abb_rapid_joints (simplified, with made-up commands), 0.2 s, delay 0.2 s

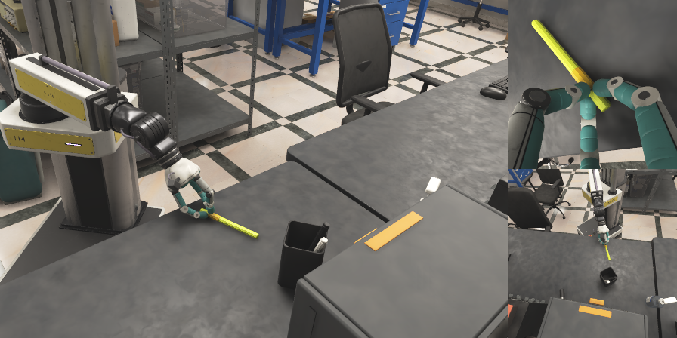R joints -60 10 10 8 -50 167, 339 547 15, 23 61 -75, -26 -71 -66, 7, tips 0 -11 145, 12 3 145, -11 1 144. Torso joints 510. Camera 1168 707 746, -82 -5 -58, -10 99 6
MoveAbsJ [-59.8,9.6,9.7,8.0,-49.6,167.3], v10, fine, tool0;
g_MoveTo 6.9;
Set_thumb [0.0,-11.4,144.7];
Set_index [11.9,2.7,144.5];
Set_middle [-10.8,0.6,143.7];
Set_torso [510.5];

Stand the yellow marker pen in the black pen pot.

MoveAbsJ [-59.8,10.3,10.3,8.0,-50.1,167.3], v20, fine, tool0;
g_MoveTo 0.0;
Set_thumb [0.0,-9.9,144.2];
Set_index [6.3,4.1,142.9];
Set_middle [-6.9,3.4,142.7];
Set_torso [520.3];
